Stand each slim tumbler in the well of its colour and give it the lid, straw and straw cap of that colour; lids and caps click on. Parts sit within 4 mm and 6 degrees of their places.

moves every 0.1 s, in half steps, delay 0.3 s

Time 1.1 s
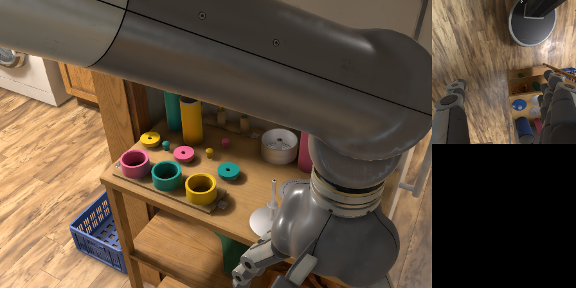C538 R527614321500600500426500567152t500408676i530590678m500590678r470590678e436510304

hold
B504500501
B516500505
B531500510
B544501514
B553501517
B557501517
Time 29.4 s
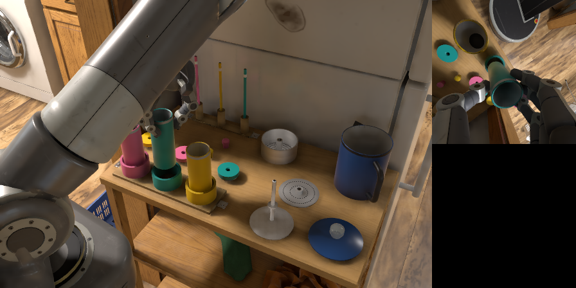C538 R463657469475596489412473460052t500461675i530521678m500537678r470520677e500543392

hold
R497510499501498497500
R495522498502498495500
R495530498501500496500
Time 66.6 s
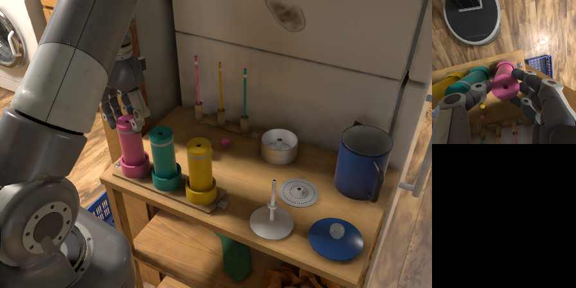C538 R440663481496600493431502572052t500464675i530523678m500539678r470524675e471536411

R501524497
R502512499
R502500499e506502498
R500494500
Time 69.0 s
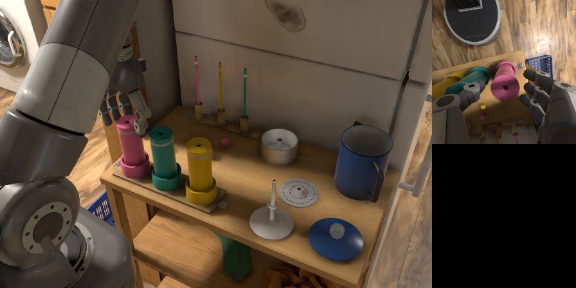C538 R440663480496600493431503572080t500449676i530549678m500552678r470548678e472536410

R547440543t500512500i500488500m500488500r500488500
R566440553t500512500i500488500m500488500r500488500
R579450554t500512500i500488500m500488500r500488500
R581464549504494499500t500512500i500494500m500488500r500495500
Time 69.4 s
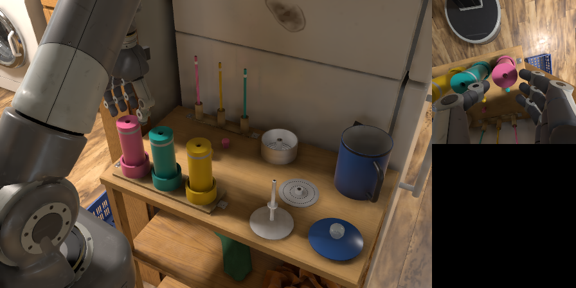C538 R448651488496600493431502572052t500462676i530534678m500538678r470533678e472535409

R572478540512480498500t500505500i500495500m500490500r500495500
R562486531518472498500t500505500i500496500m500496500r500497500
R561490527521468499500t500500501i500499500m500500501r500501500
R566494529521468499500t500506498i500497499m500498499r500498499e542506474
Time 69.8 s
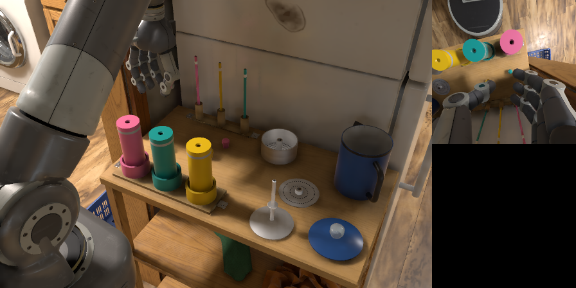C538 R463645497497600497426500567029t500473676i530525678m500526678r470525678e476537409

R577498532520470497500t500502500i500499500m500498500r500498500e545514477
R588498537520472497500t500506498i500497499m500497499e546522481
R595496540520472497500t500510497i500494499m500494499r500494499
R600496543518472498500t500501500i500499500m500499500r500500501
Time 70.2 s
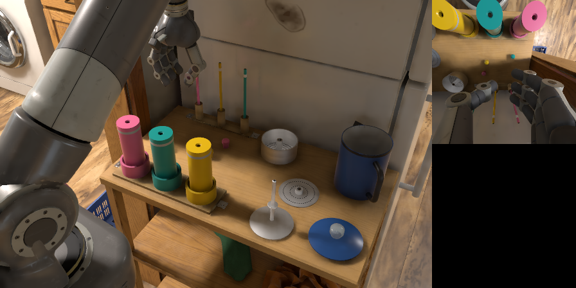C538 R477643504497599511412492547024t500476675i530522678m500524678r470523677e485539404

R601498544519472500500t500497502i500501501
R598498543519474500500t500494502i500503501m500502501r500502501
R589498536518476498500
R570498530514480497500
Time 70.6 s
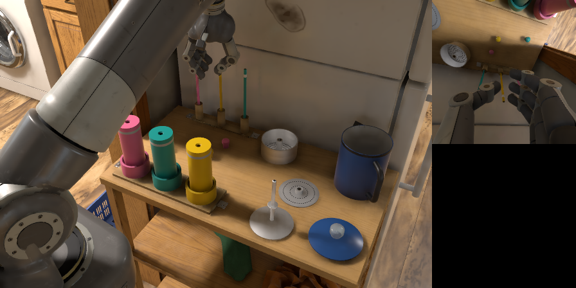C538 R499642514495597524404488526017t500480675i530520677m500521677r470521678e495547403

R548498521510488499500
R526500514506492498500
R510500505504496499500
R500500500502500499500
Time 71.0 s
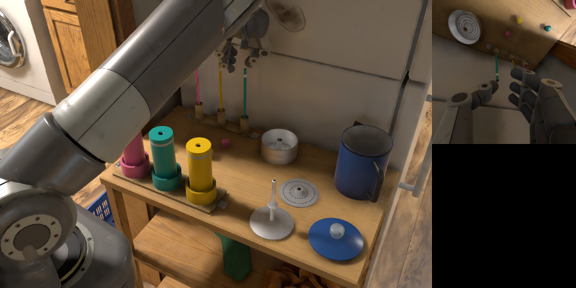C538 R515642521491594532401487510022t500476676i530522678m500522678r470522678e502556403

hold
hold
R498528501t500505500i500495500m500495500r500494500
R498554501
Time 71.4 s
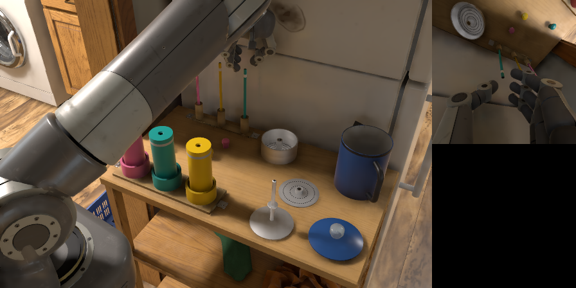C538 R516642521491594534401488508023t500476676i530522678m500522678r470522678e502557403

R498560501i500495500m500495500
R500548500t500505500i500495500m500495500r500494500
R500526500t500505500i500495500m500495500r500494500
R500508500t500505500i500495500m500495500r500494500
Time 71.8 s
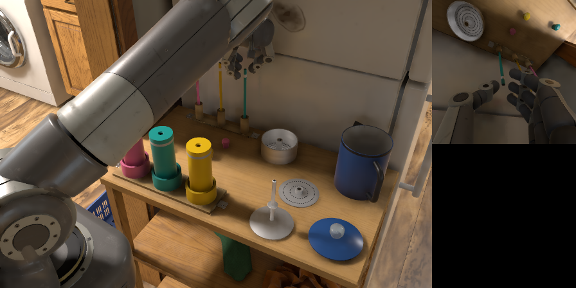C538 R516652522491594533401488508014t500480676i530517678m500517678r470516678e504561404

Rt500505500i500495500m500495500r500494500
Rt500505500i500495500m500495500r500495500
Rt500499500i500495500m500500499
Rt500502499i500500499m500498499r500499499
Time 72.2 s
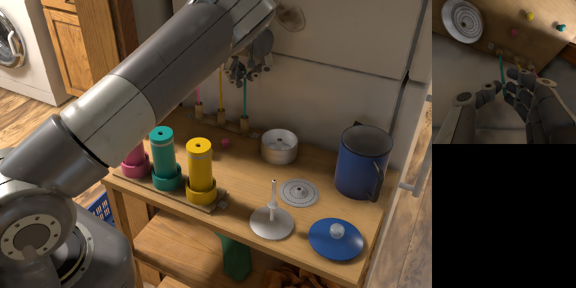C538 R516655522491594534401488508005t500484676i530512678m500513678r470510679e504562405

Rt500503498i500500499m500497498r500499499
hold
Rt500504499m500496499
Rr500499500
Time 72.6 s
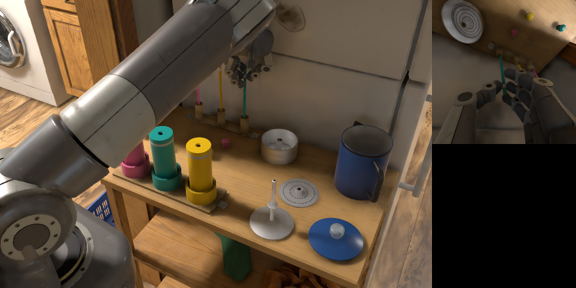C538 R516655521491594534401488508005t500485676i530509677m500513678r470507678e504562405

hold
Rm500495499
hold
hold
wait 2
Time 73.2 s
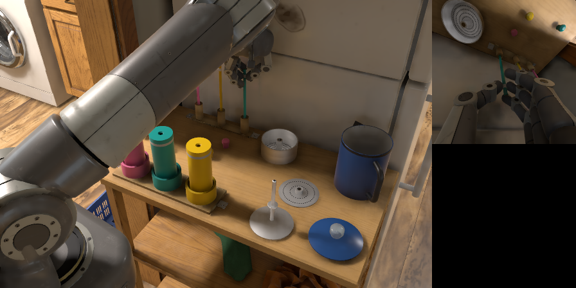C538 R516654521491594534401488508004t500486676i530509677m500513679r470506678e504562405

R500482500e502498495
R500460500
R501438497
R499426496
R487426488
R474434475
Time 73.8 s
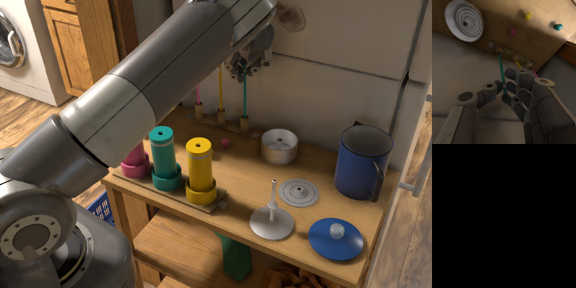C538 R516645521491594534401488508004t500486676i530509677m500513679r470506678e504559403

R458446454
R441454436
R432456429
R429456428e478434432
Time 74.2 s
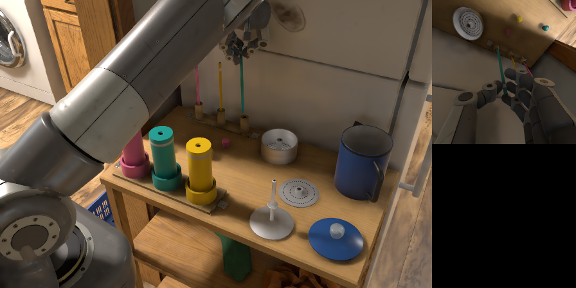C538 R510632516492594534401488508004t500486676i530509677m500513679r470506678e501548397

R432458429
R432458429
R429456428
R429454428
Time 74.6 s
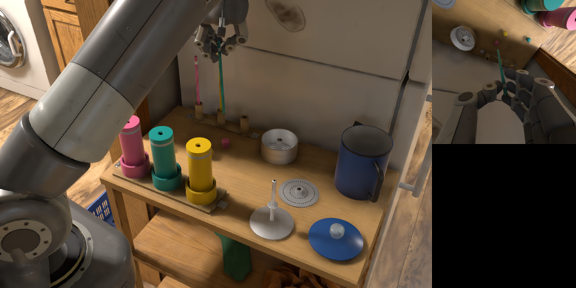C538 R494622498492594534401488509004t500486676i530509677m500513679r470506678e495532381

R431456427
R432460429
R438468435
R446474443
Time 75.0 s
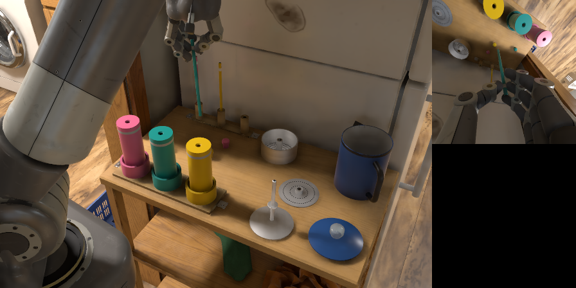C538 R478612482492594534401488509004t500486676i530509677m500513679r470506678e483519366

R453482453
R461496463
R473504473499500503500e481492481
hold
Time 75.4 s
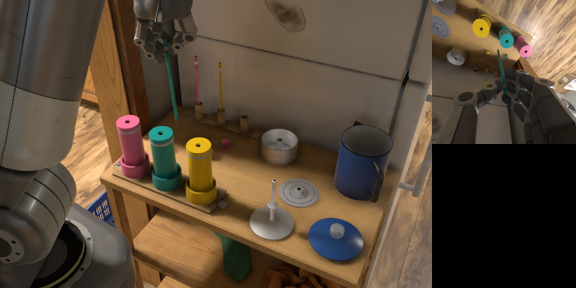C538 R468608471492594534401489509004t500486676i530509677m500513679r470506678e470512354

R497500499
hold
hold
R492508496499500504500
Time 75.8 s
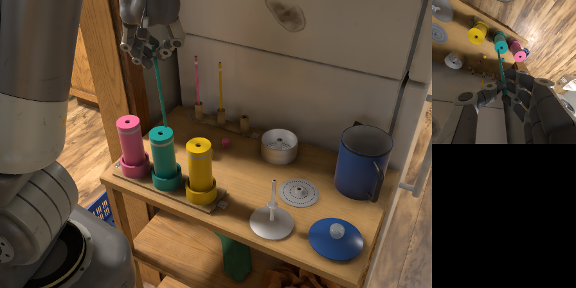C538 R464608468491594534401488509004t500486676i530509677m500513679r470506678e467510351

R485518495500500506500
R490524497
R495524498
R498526501
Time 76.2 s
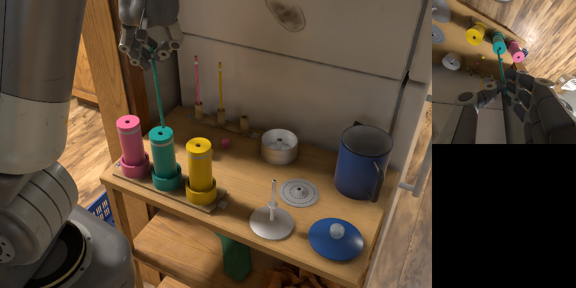C538 R463610467489594534402485509004t500486676i530509677m500513679r470506678e469511351

R502534499
R500550500
R500566500
R500580500
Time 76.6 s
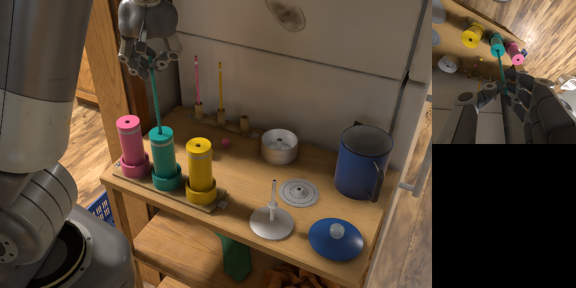C538 R462618467488593534402485509004t500486676i530509677m500513679r470506678e470512354

R500586500
R499588498
R499586498
R500572500
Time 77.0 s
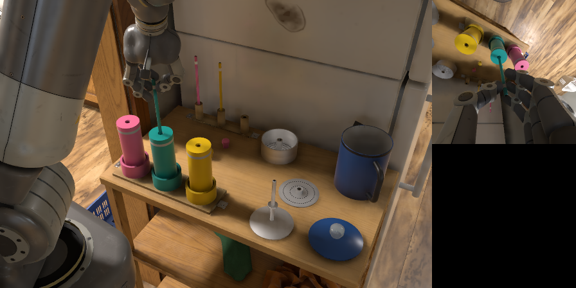C538 R462634467488594533402485509004t500486676i530509677m500513679r470506678e476515362

R500556500
R501534497
R499518498
hold
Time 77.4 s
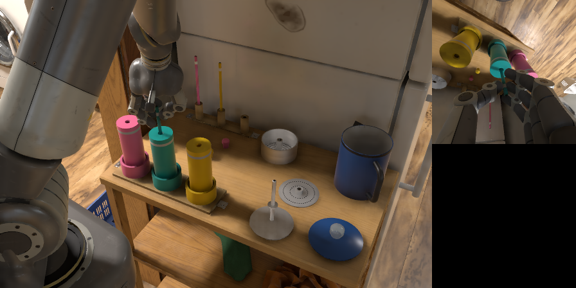C538 R462650467488593533402484509004t500486676i530509677m500513679r470506678e480519372

R500502500
hold
hold
R500500500t500502499m500495498
